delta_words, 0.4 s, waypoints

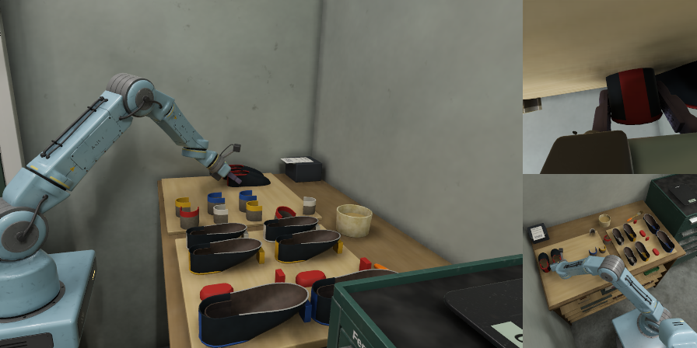R -73 381 1223, 74 64 23, -31 1 95, 54. Camera 416, 1 28 96, 100 -3 0

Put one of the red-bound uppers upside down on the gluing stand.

R right 9 up 60 near 13 tipaway 14 cw 13 tipleft 5 close 3
